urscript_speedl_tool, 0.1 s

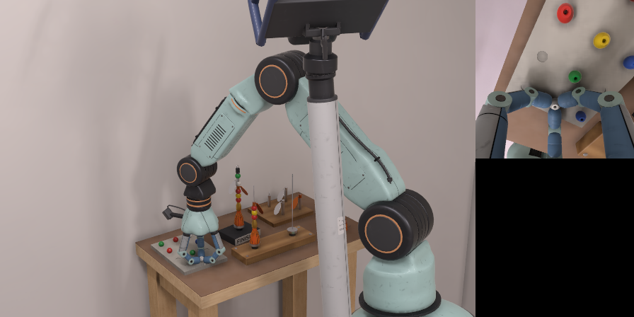R -111 928 1685, 0 100 0, 82 0 57, 10, tips 0 -13 133, 12 7 133, -12 7 133. Base. Camera 937, -1 36 93, 100 2 0

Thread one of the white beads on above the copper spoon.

speedl(in_tool([0.000, 0.000, 0.000, 0.00, 0.00, 0.00]), a=5)
rq_move(242)
set_thumb([0.000, 0.014, -0.011])
set_index([-0.020, -0.015, -0.020])
set_middle([0.007, -0.007, -0.015])
set_base([0.000, 0.000, 0.00])
